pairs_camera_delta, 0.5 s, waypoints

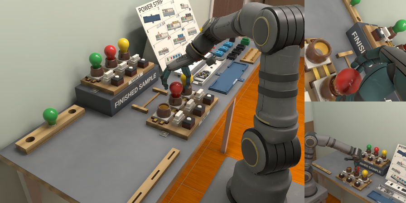R 80 -52 964, 0 84 55, -100 -5 7, 53, tips 13 7 104, 20 72 105, 6 72 105. Base. Camera 578, 0 -84 -54

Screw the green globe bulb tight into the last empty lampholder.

position x=-33 y=-29 z=-31 rotation rx=+0.2 ry=+0.1 rz=+0.4 grip=+4 thumb thumb_x=+0 thumb_y=-2 thumb_z=+0 index index_x=+0 index_y=+2 index_z=+0 middle middle_x=+0 middle_y=+2 middle_z=+0 | base forward=+0 left=+0 turn_left=+0.0
